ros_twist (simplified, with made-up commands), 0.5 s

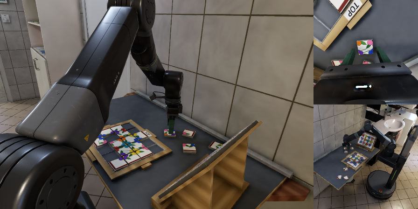R 616 307 49, 0 0 -100, 59 81 0, 66. Base. Camera 74 -270 500, 57 72 -40, 79 -61 4

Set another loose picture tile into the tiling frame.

twist: {linear: {x: -0.002, y: -0.002, z: -0.026}, angular: {x: 0.00, y: 0.00, z: 0.00}}
gripper: {position: 0.066}
cmd_vel: {linear: {x: 0.000, y: 0.000}, angular: {z: 0.000}}
